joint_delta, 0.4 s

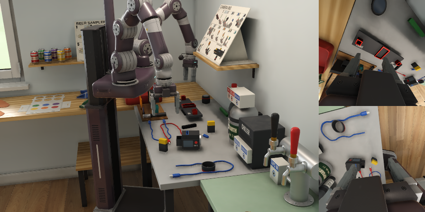R joints 38 10 25 120 0 25 31, 292 -367 233, 0 0 -100, -93 -35 0, 94. L joints 44 26 23 108 11 34 -9, 301 392 189, -5 -19 -98, 71 -70 10, 66. Torso joints 740. Base. Camera 596 -1877 766, -20 93 -31, 98 20 -4

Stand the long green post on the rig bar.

R500500500500499500501500 L448684469328680606692500 B500500500
